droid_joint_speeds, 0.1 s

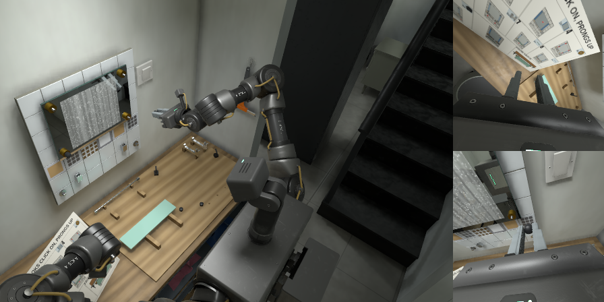R joints 139 33 -114 122 -71 -31 -1, 618 -240 506, 92 -5 -40, -5 -100 0, 17. L joints 129 39 -125 139 -58 -12 -132, 467 238 267, 41 -11 -91, 61 -70 36, 30. Torso joints 763. Base. Camera -57 506 1315, 31 -64 -70, -84 -54 12

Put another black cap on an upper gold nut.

[0.09, -0.23, 0.07, -0.30, 0.04, -0.40, -0.06, 0.92, -0.01, 0.00, 0.00, 0.00, 0.00, -0.02, 0.00, 0.73, 0.005, 0.000, 0.000, 0.00]
